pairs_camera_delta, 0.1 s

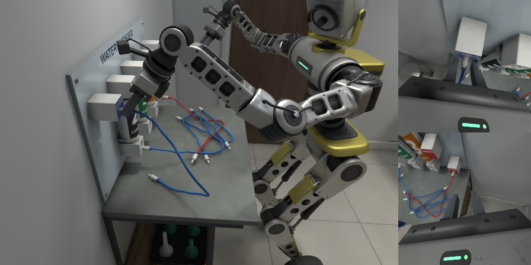R 6 -379 1197, -64 73 22, -33 -53 78, 28. L -173 -61 659, -61 64 47, 7 -55 83, 29. Base. Camera 616, 1 -83 -55

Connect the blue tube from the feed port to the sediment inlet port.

L: position x=+8 y=-9 z=-7 | base forward=+0 left=+0 turn_left=+0.0
